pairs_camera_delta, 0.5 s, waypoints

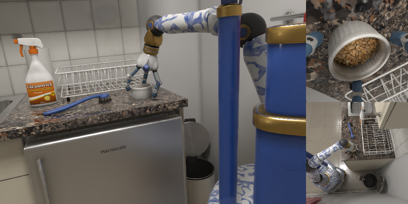R -43 -57 941, -22 88 42, -81 -41 42, 106, tips 0 -61 147, 53 30 147, -53 30 147. Camera 1133, -8 -96 -26

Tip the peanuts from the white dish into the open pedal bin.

position x=+0 y=+0 z=+0 rotation rx=+0.1 ry=+0.5 rz=+0.1 grip=-17 thumb thumb_x=+0 thumb_y=+9 thumb_z=+0 index index_x=-4 index_y=-2 index_z=-1 middle middle_x=+11 middle_y=-7 middle_z=+0
